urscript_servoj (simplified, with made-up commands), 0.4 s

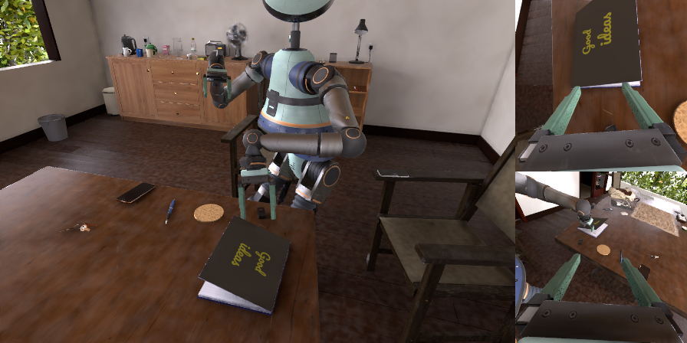R joints 38 33 -17 139 -103 79 -5, 365 -38 313, 33 83 -45, 94 -32 11, 80. L joints 38 61 -49 108 -148 100 83, 444 442 71, 22 54 -81, 77 -61 -20, 80. Torso joints 340. Camera 789 1082 608, -42 -78 -47, -88 47 0
right: servoj([0.6559, 0.5813, -0.3052, 2.4198, -1.8037, 1.3849, -0.0811])
right: rq_move(0)
left: servoj([0.6640, 1.0594, -0.8543, 1.8821, -2.5906, 1.7367, 1.4466])
left: rq_move(0)
set_torso([0.340])

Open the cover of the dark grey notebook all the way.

right: servoj([0.6562, 0.5810, -0.3056, 2.4204, -1.8043, 1.3851, -0.0802])
left: servoj([0.6315, 1.1191, -0.8568, 1.9594, -2.6588, 1.7157, 1.4986])
